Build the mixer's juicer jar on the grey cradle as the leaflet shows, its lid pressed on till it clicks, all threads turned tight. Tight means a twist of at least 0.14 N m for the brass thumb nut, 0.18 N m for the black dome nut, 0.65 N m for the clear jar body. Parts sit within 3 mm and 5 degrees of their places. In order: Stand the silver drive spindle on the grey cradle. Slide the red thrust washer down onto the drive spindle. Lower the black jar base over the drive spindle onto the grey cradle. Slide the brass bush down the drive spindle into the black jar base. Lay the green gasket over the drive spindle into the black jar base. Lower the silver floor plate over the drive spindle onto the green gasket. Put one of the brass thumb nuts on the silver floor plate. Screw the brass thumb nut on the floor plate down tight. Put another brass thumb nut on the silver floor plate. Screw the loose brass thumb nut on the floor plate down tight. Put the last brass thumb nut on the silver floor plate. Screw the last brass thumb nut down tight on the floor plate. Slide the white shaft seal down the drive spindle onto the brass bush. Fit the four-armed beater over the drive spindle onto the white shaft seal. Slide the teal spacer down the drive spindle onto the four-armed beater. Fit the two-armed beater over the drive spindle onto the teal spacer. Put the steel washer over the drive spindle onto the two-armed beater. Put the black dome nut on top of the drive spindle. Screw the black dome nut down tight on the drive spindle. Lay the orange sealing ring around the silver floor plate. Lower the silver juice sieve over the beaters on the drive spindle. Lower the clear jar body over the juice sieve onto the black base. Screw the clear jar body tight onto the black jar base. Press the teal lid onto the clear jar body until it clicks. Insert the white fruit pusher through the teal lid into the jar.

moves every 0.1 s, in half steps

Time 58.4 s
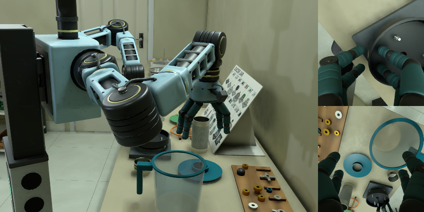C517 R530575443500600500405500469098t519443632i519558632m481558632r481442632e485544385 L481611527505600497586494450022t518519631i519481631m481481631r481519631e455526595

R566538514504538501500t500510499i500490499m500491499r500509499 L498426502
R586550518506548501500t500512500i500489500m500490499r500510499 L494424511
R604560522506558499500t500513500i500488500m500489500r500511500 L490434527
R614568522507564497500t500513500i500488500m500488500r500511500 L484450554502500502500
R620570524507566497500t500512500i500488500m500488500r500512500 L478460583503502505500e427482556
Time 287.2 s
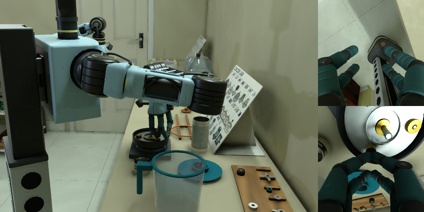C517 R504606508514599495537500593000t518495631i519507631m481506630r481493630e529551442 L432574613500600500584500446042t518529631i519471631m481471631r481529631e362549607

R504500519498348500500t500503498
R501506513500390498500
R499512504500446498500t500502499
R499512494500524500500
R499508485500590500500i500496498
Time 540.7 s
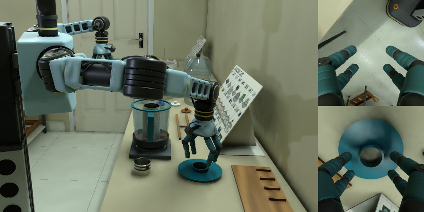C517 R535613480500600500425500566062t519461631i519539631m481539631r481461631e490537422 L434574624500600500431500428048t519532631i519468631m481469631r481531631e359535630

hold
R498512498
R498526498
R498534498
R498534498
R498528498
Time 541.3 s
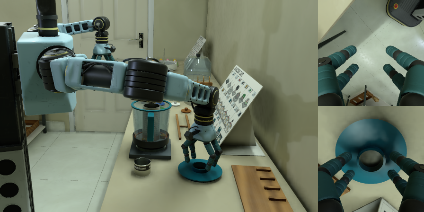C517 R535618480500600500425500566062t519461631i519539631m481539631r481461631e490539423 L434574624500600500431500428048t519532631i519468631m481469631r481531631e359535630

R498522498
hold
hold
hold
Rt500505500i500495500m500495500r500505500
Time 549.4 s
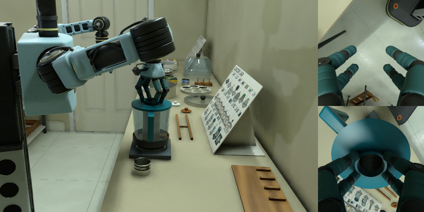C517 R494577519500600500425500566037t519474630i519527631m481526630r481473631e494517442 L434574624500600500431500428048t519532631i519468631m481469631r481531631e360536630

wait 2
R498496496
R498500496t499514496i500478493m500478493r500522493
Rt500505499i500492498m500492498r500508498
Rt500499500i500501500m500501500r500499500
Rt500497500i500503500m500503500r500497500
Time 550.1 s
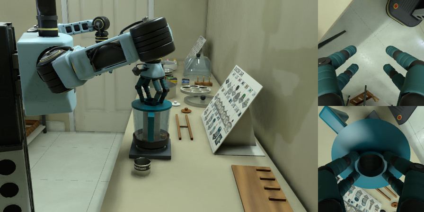C517 R494577519500600500425500566041t520472630i519528631m481528631r481471631e494517442 L434574624500600500431500428048t519532631i519468631m481469631r481531631e359535630

Rt500495500i500505500m500504500r500495500
R498500498t500493500i500507500m500507500r500494500
Rt499494501m500507500r500494500
R498500498t499497501i500503500m500504500r500497500
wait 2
E502500
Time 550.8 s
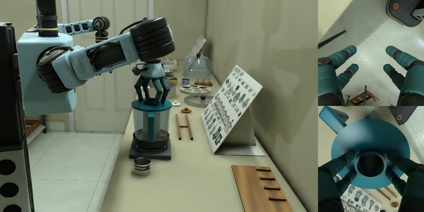C517 R494577519500600500425500566054t519465631i519535631m481535631r481465631e494517442 L434574624500600500431500428048t519532631i519468631m481469631r481531631e359536630

E518500
E548500
E580500
E601500
E603500
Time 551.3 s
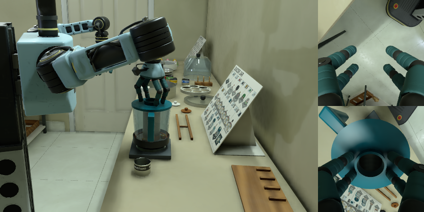C517 R494577519500600500425500566054t519465631i519535631m481535631r481465631e494517442 L434574624500600500431500428048t519532631i519468631m481469631r481531631e359536630

E584500
hold
hold
hold
hold
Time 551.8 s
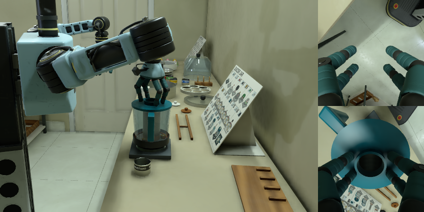C517 R494577519500600500425500566054t519465631i519535631m481535631r481465631e494517442 L434574624500600500431500428048t519532631i519468631m481469631r481531631e359536630

hold
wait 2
R499482497 L511502509500498500500t500499500i500501500
R498464496 L525504524500496500500
R499452490 L544510546500494500500
R501452481 L560512562500492500500
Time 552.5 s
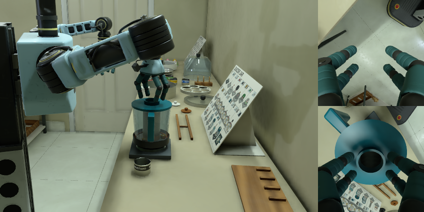C517 R494573518500600500425500566054t519465631i519535631m481535631r481465631e493516442 L437575627500600500432500427046t519531631i519469631m481469631r481531631e363536632

R503466459 L573516578501490498500
R506482434 L583518587503488499500
R509498405e470514412 L589520593503486499500
R509506383 L592520596503486499500
R510510367 L594520597503486499500
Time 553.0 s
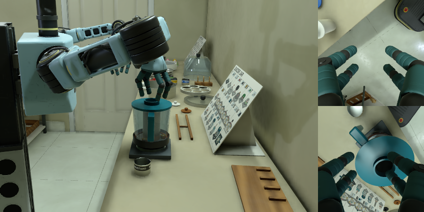C517 R496569505501600501425500566054t519465631i519535631m481535631r481465631e488517428 L454578645499600499438499421046t519531631i519469631m481469631r481531631e380540638

R507510360 L594522597504486498500
R507510357 L592522596504486498500
R505510356 L587520592504488498500
R502512354 L576520580504490498500
R499512355 L562520566504492498500
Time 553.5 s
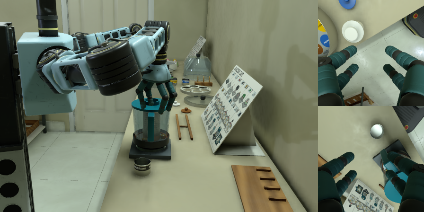C517 R498571477500600501425499566054t519465631i519535631m481535631r481465631e473530405 L472583665500600498445498416046t519531631i519469631m481469631r481531631e403545639

R494512354 L540526544506494499500
R492510357 L524530526
R490510368 L511530512
R492508383 L504524505
R493508406e436548484
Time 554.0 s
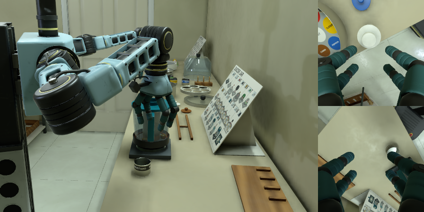C517 R497573452500600502425499566054t519465631i519535631m481535631r481465631e451544393 L478588670500600500448499415046t519531631i519469631m481469631r481531631e411547637

R496506427e455532492
R497504450e470520494
R498502467e481504497 L498500499
hold
R497500491
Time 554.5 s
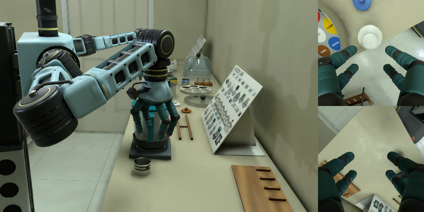C517 R496574440500600501425500566054t519465631i519535631m481535631r481465631e444548391 L478590671500600500448500415046t519531631i519469631m481469631r481531631e410547637

hold
hold
hold
L501510498
L504522498
L506532499
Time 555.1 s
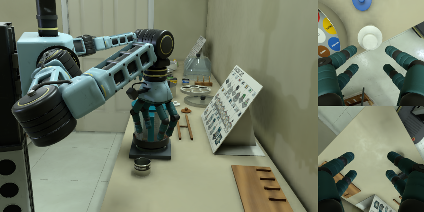C517 R496574439500600500425500566054t519465631i519535631m481535631r481465631e444548391 L479591671500600500448500415046t519531631i519469631m481469631r481531631e411547637

L506536499
L503534499
L500530500
L498524499
L498518499
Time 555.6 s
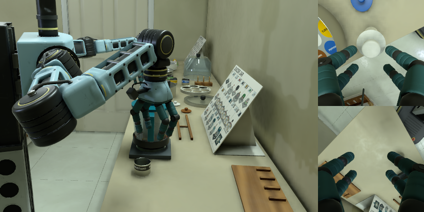C517 R496574439500600500425500566054t519465631i519535631m481535631r481465631e444548391 L480598671500600500448500415046t519531631i519469631m481469631r481531631e411549637

hold
hold
hold
Lt500495500i500505500m500505500r500495500
hold
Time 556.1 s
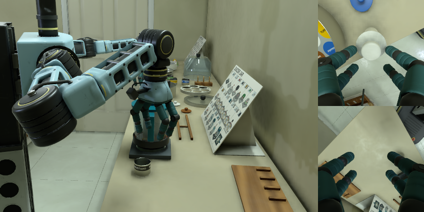C517 R496574439500600500425500566054t519465631i519535631m481535631r481465631e444548391 L480599671500600500448500415046t519531631i519469631m481469631r481531631e411550637

Lt500494500i500505500r500495500
Lt500494500i500505500m500505500r500495500
Lt500494500i500505500m500505500r500495500
Lt500494500i500505500m500505500r500495500
Lt500494500i500505500m500505500r500495500
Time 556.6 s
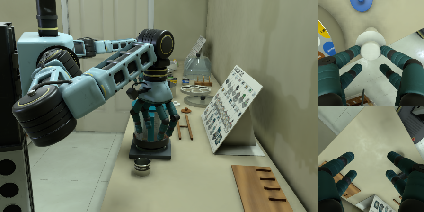C517 R496574439500600500425500566054t519465631i519535631m481535631r481465631e444548391 L480599671500600500448500415029t519522632i519476631m481477631r481523631e411550637

Lt500500499i500500499m500505500r500495500
Li500500499m500505500r500495500
Lm500505500r500495500
Lm500505500r500495500
Lm500505500r500495500
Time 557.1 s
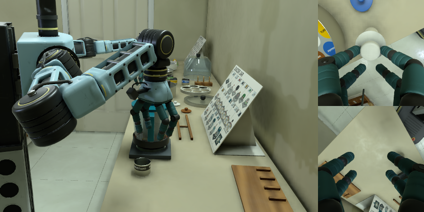C517 R496574439500600500425500566054t519465631i519535631m481535631r481465631e444548391 L480599671500600500448500415030t519522631i519476631m481484631r481516631e411550637

Lt500501500i500499500m500505500r500495500
Lm500505500r500495500
Lm500505500r500495500
Lm500505500r500495500
Lm500505500r500495500
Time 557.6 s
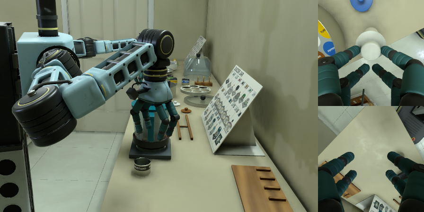C517 R496574439500600500425500566054t519465631i519535631m481535631r481465631e444548391 L480599671500600500448500415032t519523631i519475631m481491631r481509631e411550637

Lm500505500r500495500
Lt500497499i500504499m500504498r500496498
Lt500491498i500514497m500512494r500488494
Lt500496501i500504501m500503500r500497500
Lt500499500i500503499m500505498r500495498
Lt500493498i500512497m500513494r500487494
Lt500487495i500521492m500521488r500479488
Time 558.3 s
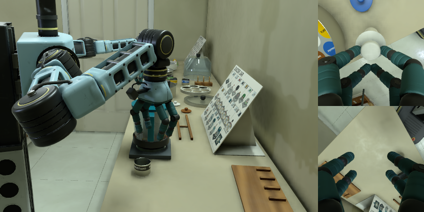C517 R496574439500600500425500566054t519465631i519535631m481535631r481465631e444548391 L480599671500600500448500415027t519521631i519478631m481494631r481506631e411550637

Lt500486495i500521492m500522487r500478487
L498492499t500486495i500522491m500523487r500477487
L497484498
L497474498
L498468499
L498468499
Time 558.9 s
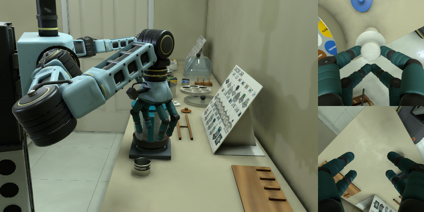C517 R496574439500600500425500566054t519465631i519535631m481535631r481465631e444548391 L480596671500600500448500415026t519520630i519478631m481495631r481505631e411549637

L498472499
hold
hold
hold
hold
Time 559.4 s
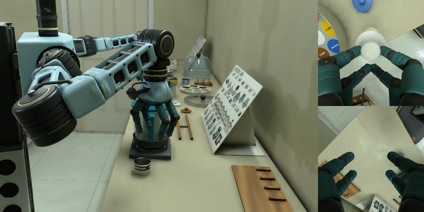C517 R496574439500600500425500566054t519465631i519535631m481535631r481465631e444548391 L480593671500600500448500415026t519520630i519478631m481495631r481505631e411548637

L498478499
L498456499
L498426499
L498402499
L498378499
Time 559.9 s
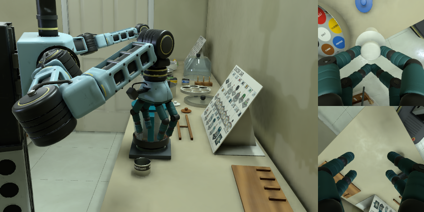C517 R496574439500600500425500566054t519465631i519535631m481535631r481465631e444548391 L480581671500600500448500415026t519520630i519478631m481495631r481505631e413545637

L498364496
L498356492e537434484
L499356483e532416481
L500368461e514410483
L501388438e493414486
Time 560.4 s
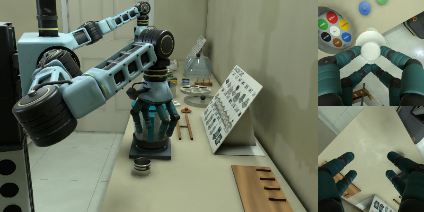C517 R496574439500600500425500566054t519465631i519535631m481535631r481465631e444549391 L480553667500600500447500415025t519520630i519478631m481495631r481505631e418531634

L503420406e477438494
L503448381e467456499
L505472364e466470501
L506488355e474474499
L507496350e483474496
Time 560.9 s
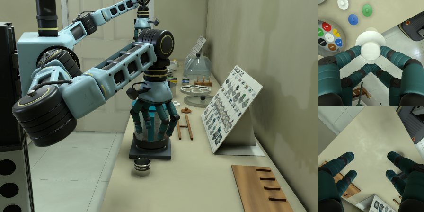C517 R496574439500600500425500566054t519465631i519535631m481535631r481465631e444548391 L482544643500600502448502415025t519520630i519478631m481495631r481505631e412521634

L506498347
L506498347
L506498347496500499500
L508498349
L508498349
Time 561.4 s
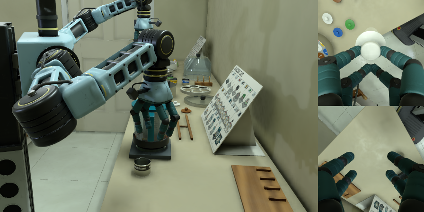C517 R496574439500600500425500566054t519465631i519535631m481535631r481465631e444548391 L484544613500600502448502415025t519520630i519478631m481495631r481505631e414517632

L508498349e543474471
L508498349e549470466
L508498349e554468459
L506498347e558468452
L506498347
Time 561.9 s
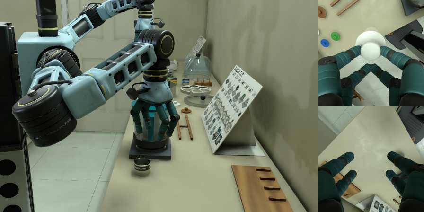C517 R496574439500600500425500566054t519465631i519535631m481535631r481465631e444548391 L486543583500600502448501415025t519520630i519478631m481495631r481505631e424511625

L508498349
L508498349
L508498349
L508496349e562472411
L505498349e557472404
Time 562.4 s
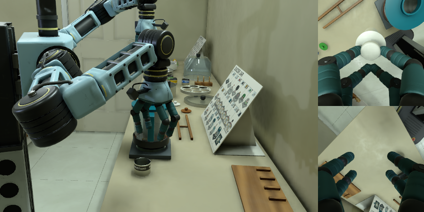C517 R496574439500600500425500566054t519465631i519535631m481535631r481465631e444548391 L488542552500600502448501415025t519520630i519478631m481495631r481505631e437505610

L507498350
L506498355497500498500
L504498368
L503500389
L500512418
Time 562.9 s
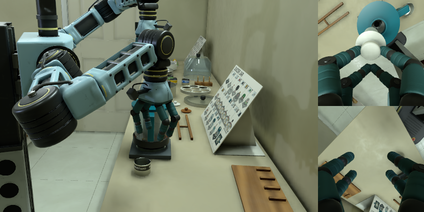C517 R496574439500600500425500566054t519465631i519535631m481535631r481465631e444548391 L490542526500600502448502415025t519520630i519478631m481495631r481505631e447501589

L500522447
L497526472
L498522489498500499500
L498514496
hold
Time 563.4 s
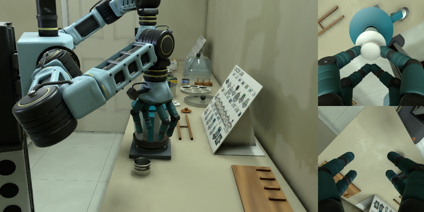C517 R496574439500600500425500566054t519465631i519535631m481535631r481465631e444548391 L490547521501600501448501415025t519520630i519478631m481495631r481505631e449503585

hold
hold
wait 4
L495498504
hold
hold
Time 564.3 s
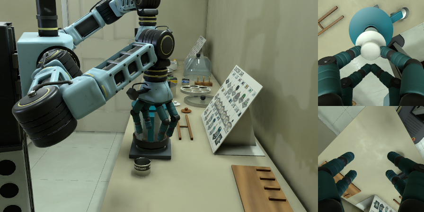C517 R496574439500600500425500566054t519465631i519535631m481535631r481465631e444548391 L490547521501600501448501415025t519520630i519478631m481495631r481505631e449503585

hold
hold
L499506502
L499512502
L499516502
L496518502
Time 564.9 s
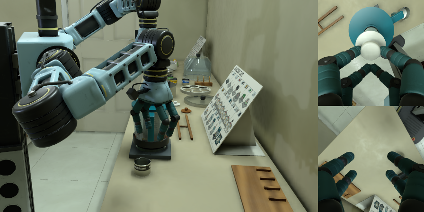C517 R496574439500600500425500566054t519465631i519535631m481535631r481465631e444548391 L490548521501600501448501415025t519520630i519478631m481495631r481505631e450503585

L496518502
L496518502
L497518501
L497520501
L497520501
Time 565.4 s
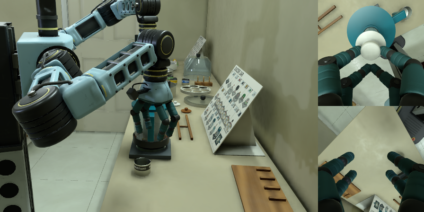C517 R496574439500600500425500566054t519465631i519535631m481535631r481465631e444548391 L490553521501600501448501415025t519520630i519478631m481495631r481505631e450505586

L497520501e501502498
L496518502
L496518502
L496518502
L499520502
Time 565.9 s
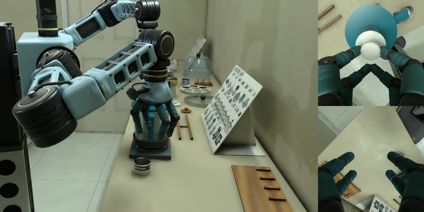C517 R496574439500600500425500566054t519465631i519535631m481535631r481465631e444548391 L490557521501600501448501415025t519520630i519478631m481495631r481505631e450505587

L499520502
L497520501
L496518502
L496518502
L496518502
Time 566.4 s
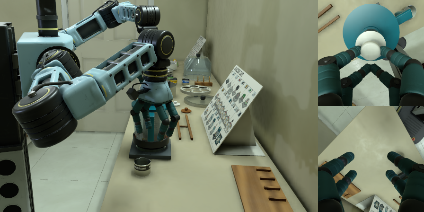C517 R496574439500600500425500566054t519465631i519535631m481535631r481465631e444548391 L490561521501600501448501415025t519520630i519478631m481495631r481505631e451507587

L497520501
L497520501
L497520501
L496518502
L496518502
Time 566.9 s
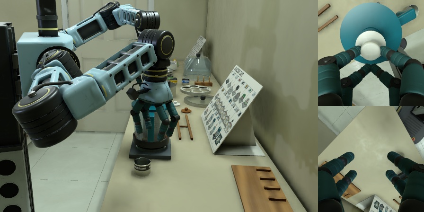C517 R496574439500600500425500566054t519465631i519535631m481535631r481465631e444548391 L490565521501600501448501415025t519520630i519478631m481495631r481505631e452508588

L498518503
L499520502
L497520501
L497518501
L496518502
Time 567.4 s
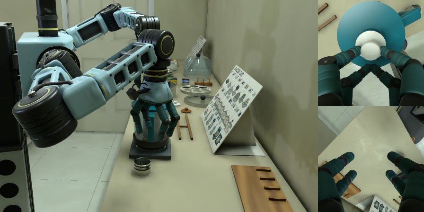C517 R496574439500600500425500566054t519465631i519535631m481535631r481465631e444548391 L490569521501600501448501415025t519520630i519478631m481495631r481505631e453510588

L496516502t500489496i500517494m500517491r500483491
L496512502t500496499i500506498m500506497r500494497
L497506501500500500500t500501500i500499500m500499500r500501500
Lt500503500i500497500m500497500r500503500
Lt500505500i500496500m500495500r500505500
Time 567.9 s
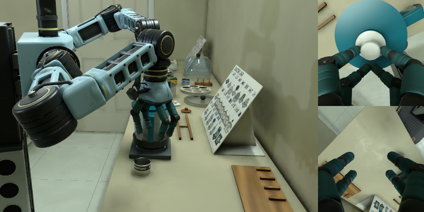C517 R496574439500600500425500566054t519465631i519535631m481535631r481465631e444548391 L490572521501600501448501415031t519523631i519476631m481492631r481508631e453511588

Lt500513500i500487500m500479500r500522500
Lt500509500i500490500
Lt500503500i500496500
Lt500498500i500503500m500492499
hold
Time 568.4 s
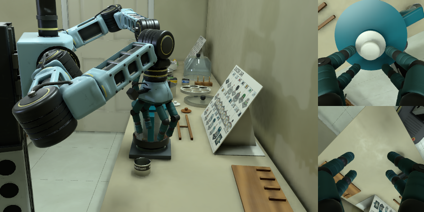C517 R496574439500600500425500566054t519465631i519535631m481535631r481465631e444548391 L490572521501600501448501415047t519531631i519468631m481473631r481528632e453511588

hold
hold
L498480503
L498462503
L496448507
L490446515
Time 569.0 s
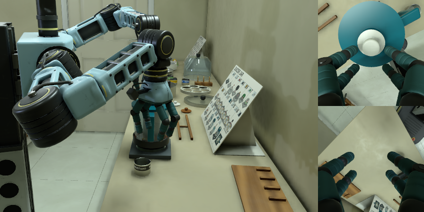C517 R496574439500600500425500566054t519465631i519535631m481535631r481465631e444548391 L490567521501600501448501415043t519530631i519470631m481471631r481529631e452509588

L480460533
L469480556e474486550
L455498581e460492577
L445508603e450500596
L437512619e436508609
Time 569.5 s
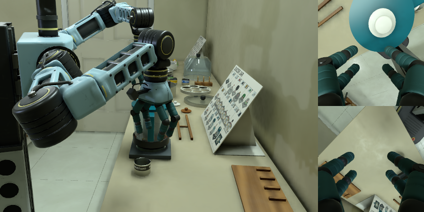C517 R496574439500600500425500566054t519465631i519535631m481535631r481465631e444548391 L484563533501600500448501415043t519530631i519470631m481471631r481529631e446507600

L433514628501500503500e424516613
L431516632e414524611
L429516631e404532607
L429516631e395538598
L427516630e387544590
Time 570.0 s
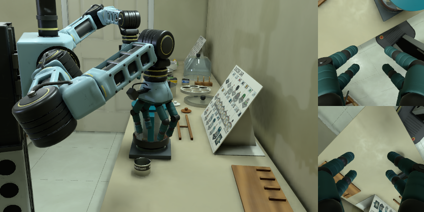C517 R496574439500600500425500566054t519465631i519535631m481535631r481465631e444549391 L471566559501600500448500415043t519530631i519470631m481471631r481529631e428512623

L427516630e378552582
L427516630e368558571
L425516630
L425516630
L424516627
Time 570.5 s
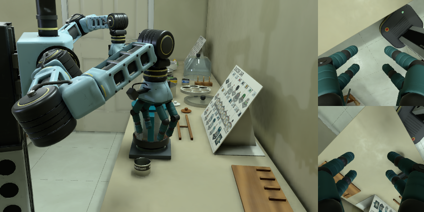C517 R496574439500600500425500566054t519465631i519535631m481535631r481465631e444548391 L457569585501600499448500415043t519530631i519471631m481471631r481529631e401525637

L424516627
L424516627
L425516626
L428514618
L434514605
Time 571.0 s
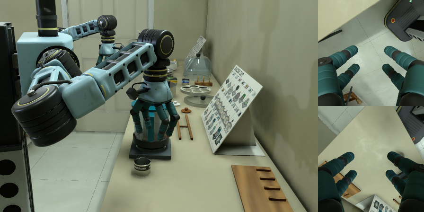C517 R496574439500600500425500566054t519465631i519535631m481535631r481465631e444548391 L443572610501600499448500415043t519530631i519471631m481471631r481529631e374541636

L446510584e440548474
L459508564
L473504544
L483504529
L489502517
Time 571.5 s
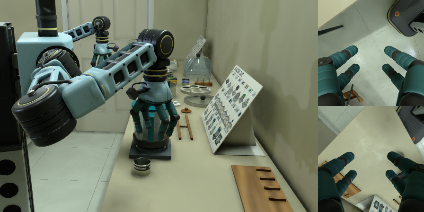C517 R496574439500600500425500566054t519465631i519535631m481535631r481465631e444548391 L435574623501600500448500415043t519530631i519471631m481471631r481529631e365549632

hold
hold
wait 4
L499500497
hold
hold
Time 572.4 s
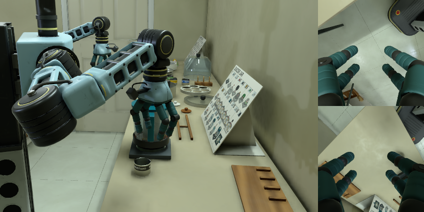C517 R496574439500600500425500566054t519465631i519535631m481535631r481465631e444548391 L434574624500600500448500415043t519530631i519471631m481471631r481529631e364549632

hold
hold
hold
hold
hold
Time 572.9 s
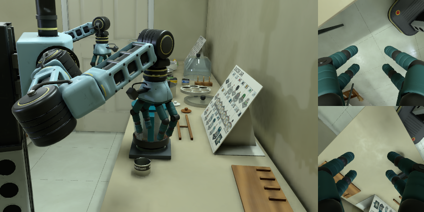C517 R496574439500600500425500566054t519465631i519535631m481535631r481465631e444548391 L434574624500600500448500415043t519530631i519471631m481471631r481529631e364549632

hold
hold
hold
hold
hold
